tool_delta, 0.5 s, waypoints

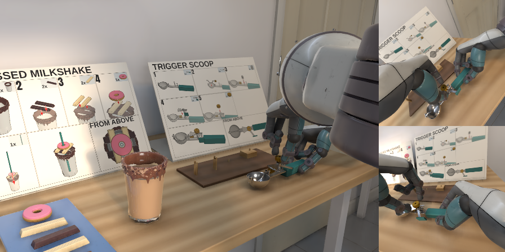R 302 378 901, -57 71 -41, -58 0 81, 9, tips 24 37 153, 24 77 155, 9 55 78. L 238 322 850, -2 100 4, 29 5 -96, 14, tips 22 -34 153, 23 -82 155, 9 -54 93. Camera 396, 1 29 96, 100 -2 0

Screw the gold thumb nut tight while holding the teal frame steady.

R494500506500499501491t499513497i501487496m500499501 L499499507500500500501t500500500i500500500m500500500
